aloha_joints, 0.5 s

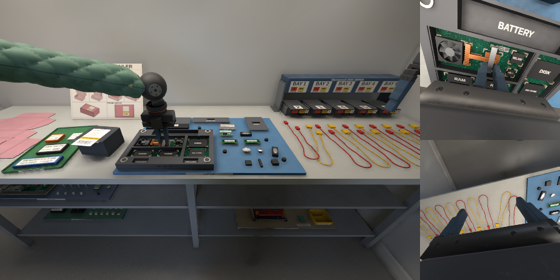R joints 6 110 16 119 -62 98 -147, 525 -511 1104, 0 0 -100, 0 100 0, 110. L joints 126 44 -124 118 -71 72 63, 672 183 903, 0 0 -100, 0 -100 0, 15. Torso joints 478. Head 0 33. Camera 148 -2 1256, 83 0 -56, 0 -100 0
[2.200, 0.768, -2.167, 2.053, -1.238, 1.262, 1.103, 0.13, 0.106, 1.923, 0.274, 2.073, -1.076, 1.713, -2.574, 1.00, 0.478, 0.001, 0.584]

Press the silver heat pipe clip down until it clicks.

[2.199, 0.753, -2.172, 2.024, -1.228, 1.259, 1.083, 0.13, 0.107, 1.923, 0.274, 2.073, -1.076, 1.713, -2.574, 1.00, 0.478, 0.001, 0.584]
